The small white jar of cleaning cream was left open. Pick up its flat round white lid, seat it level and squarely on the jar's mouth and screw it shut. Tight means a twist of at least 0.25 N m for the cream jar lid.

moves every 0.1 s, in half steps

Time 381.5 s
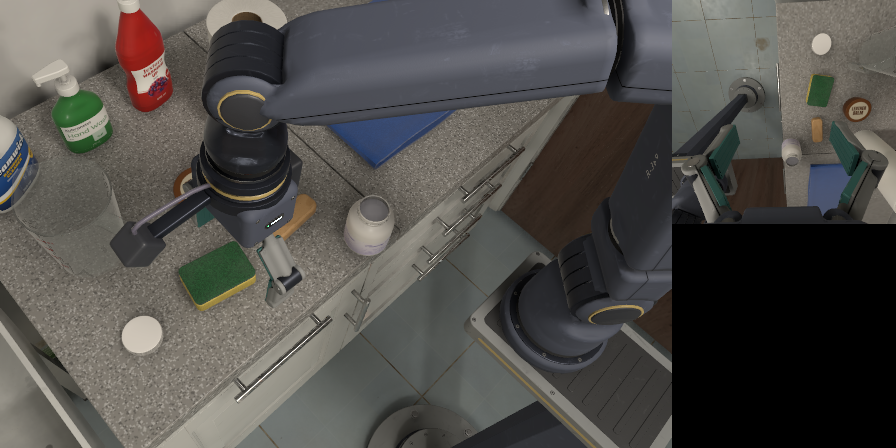C560 R489618312494600497431498572096e566548315

hold
R492508501503494507500
R479518502507482517496
R467530501511472527500
R456540503515464535494
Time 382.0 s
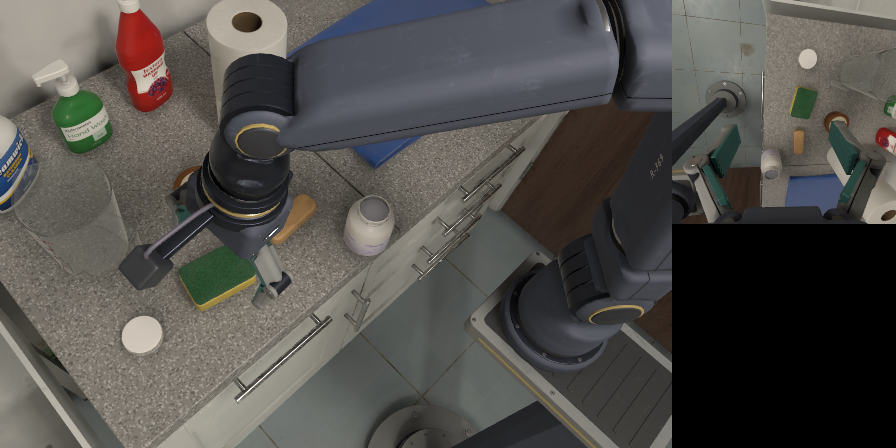C560 R483623312479598501422483560092e567548314

R451544504516460540500
R451542504515458542500
R451542504516458540500
R451544504516458536496
R449548506516458516500
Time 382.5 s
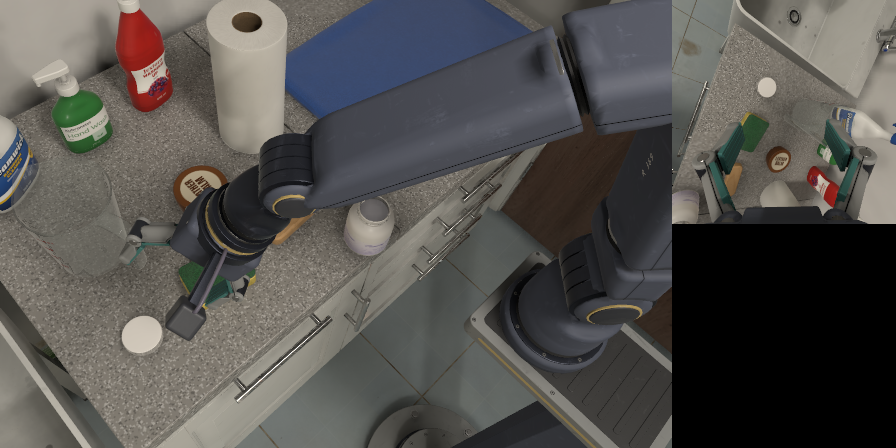C560 R469636314447585500417449521086e564548315

R447554507518456488496
R447558507519456472500
R449560506520456465500
R456564503520456465500
R462570505517458468496
